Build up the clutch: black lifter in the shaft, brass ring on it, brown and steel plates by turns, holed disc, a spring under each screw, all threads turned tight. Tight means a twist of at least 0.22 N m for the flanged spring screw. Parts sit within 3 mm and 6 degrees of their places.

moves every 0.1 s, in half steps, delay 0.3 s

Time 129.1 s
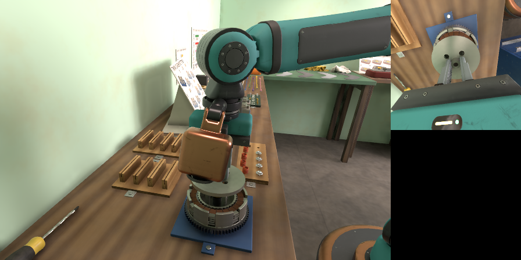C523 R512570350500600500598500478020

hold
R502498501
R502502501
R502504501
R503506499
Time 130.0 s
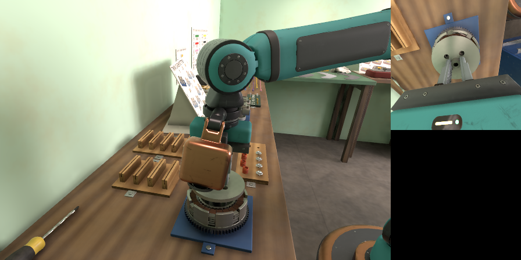C523 R512574350500600500597500478020

hold
hold
hold
hold
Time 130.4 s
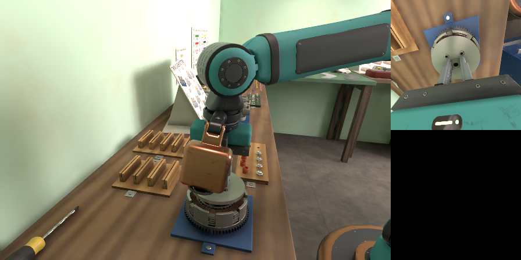C523 R513575350500600500597500478020

R502506501
R502516501
R502526501
R502524501
R503516502
R502506501500500500510
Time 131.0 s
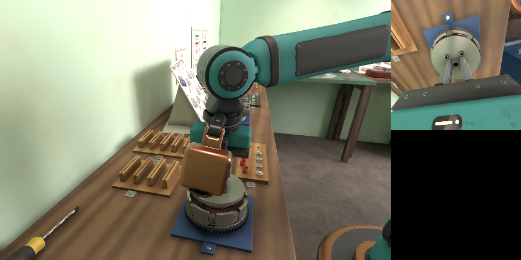C523 R513576350500600500597500478020

R503500499500500500508
R503498499
hold
R503494502
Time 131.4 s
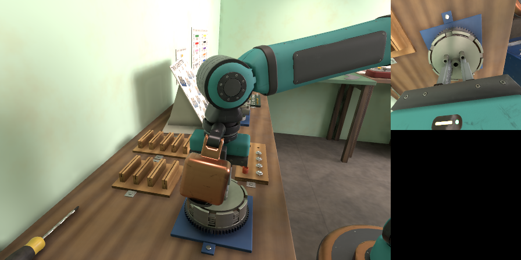C523 R513580350500600500597500478030

R502480501
R503460502500502500500
R506438506500506500500
R512428515500514500500
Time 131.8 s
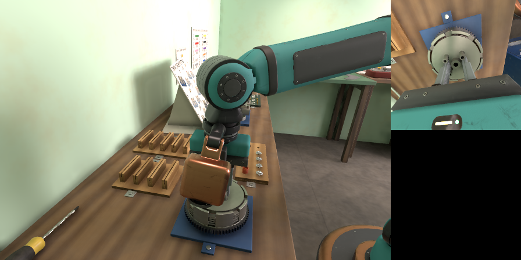C523 R513580350500600500597500478028

R524434537500540500500
R537448557500570500500
R549466576500596500500
R554480584502610501500
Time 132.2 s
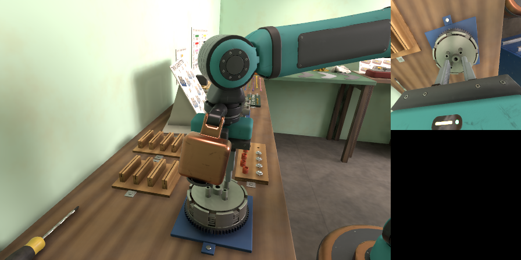C523 R513570352500600500596500473028

R557490586502614501500
R557496586502616501500
R557502586500616500500
R555510585500616500500
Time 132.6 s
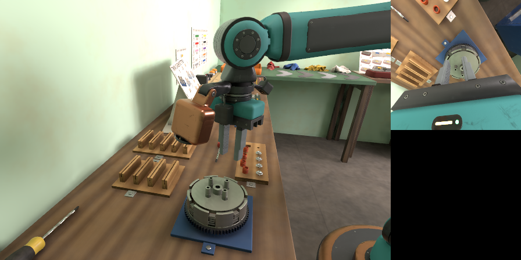C523 R521565364500600500566500425028

R551524580502616501500
R548542573502614501500
R539564558503602499500
R528578541500586500500
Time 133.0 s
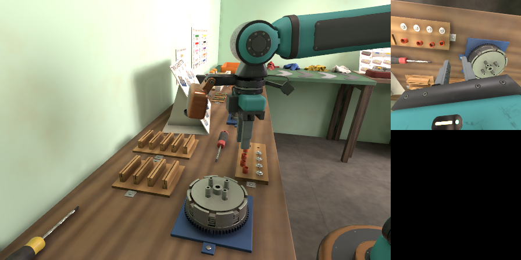C523 R531566379500600499501499400028

R515572521501554498500
R508554510500528500500
R503528502
hold
